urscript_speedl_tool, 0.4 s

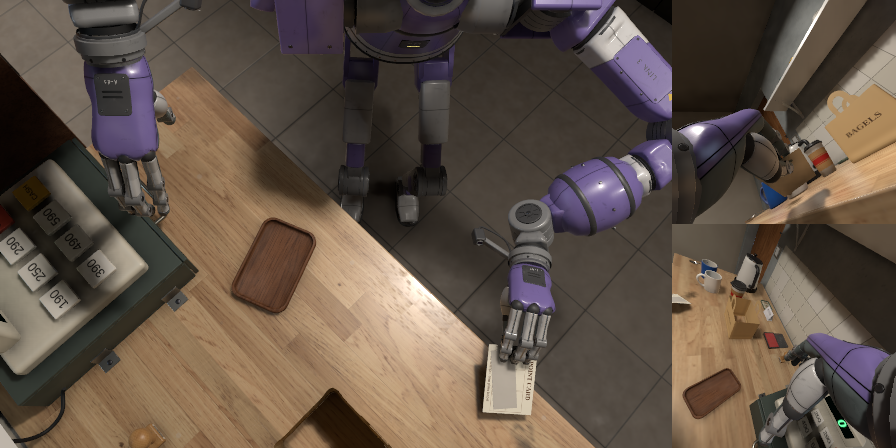R -207 579 281, 0 100 0, -1 0 -100, 96, tips 15 -12 123, 21 106 124, 4 106 125, -13 107 122. L 254 831 85, -22 37 -90, 9 93 36, 0, tips 15 -40 124, 21 -52 125, 4 -51 125, -13 -48 121. Camera 1804, 0 94 33, 100 0 0

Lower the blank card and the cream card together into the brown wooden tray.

speedl(in_tool([0.000, 0.000, 0.000, 0.00, 0.00, 0.00]), a=5) # right
rq_move(0) # right
set_thumb([0.000, 0.000, 0.000]) # right
set_index([0.000, 0.000, 0.000]) # right
set_middle([0.000, 0.000, 0.000]) # right
set_ring([0.000, 0.000, 0.000]) # right
speedl(in_tool([0.055, -0.041, -0.014, -0.07, 0.09, 0.04]), a=5) # left
rq_move(255) # left
set_thumb([0.000, 0.000, 0.000]) # left
set_index([0.000, 0.000, 0.000]) # left
set_middle([0.000, 0.000, 0.000]) # left
set_ring([0.000, 0.000, 0.000]) # left
